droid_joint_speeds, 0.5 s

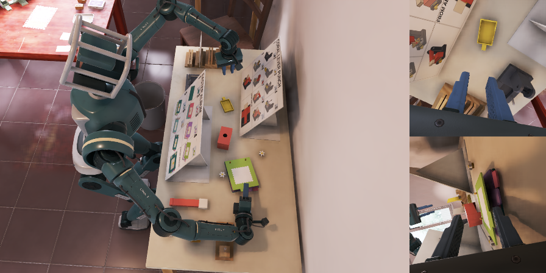R joints 64 49 -86 48 -11 75 -25, 564 -280 45, 20 95 -23, 3 -24 -97, 44. L joints 124 32 -120 83 112 -87 -38, 528 221 227, 6 13 -99, -98 -17 -8, 26. Torso joints 309. Base. Camera 335 -819 1354, 5 53 -85, 100 -7 2

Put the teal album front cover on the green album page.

[0.09, 0.05, 0.00, -0.05, -0.02, 0.11, 0.07, 0.60, 0.15, 0.62, -0.16, 0.37, -0.31, -0.10, -0.45, 0.77, -0.001, 0.000, 0.000, 0.000]
